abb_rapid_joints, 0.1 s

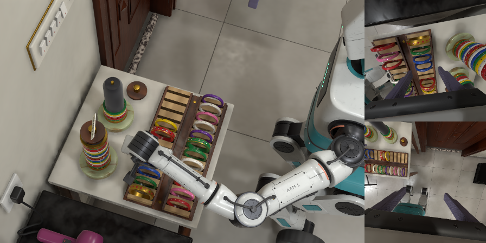R joints 150 13 -116 60 145 -113 45, 408 -109 397, 0 0 -100, 0 -100 0, 128. L joints 90 53 -73 65 100 -100 -74, 548 362 99, 3 -31 -95, 100 1 3, 87. Torso joints 217. Base. Camera 337 941 1531, 10 -45 -89, -94 -33 6
T_ROB_R: MoveAbsJ [150.5,12.6,-115.7,59.7,145.1,-112.9,44.9], vmax, fine, tool0;
T_ROB_R: g_MoveTo 128.0;
T_ROB_L: MoveAbsJ [89.9,53.1,-72.5,65.3,99.8,-99.8,-74.4], vmax, fine, tool0;
T_ROB_L: g_MoveTo 87.0;
Set_torso [216.7];
Set_base [0.0,0.0,0.0];

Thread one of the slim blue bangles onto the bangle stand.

T_ROB_L: MoveAbsJ [89.3,52.6,-72.1,62.8,101.3,-100.6,-74.7], vmax, fine, tool0;
Set_base [-0.2,0.0,0.0];
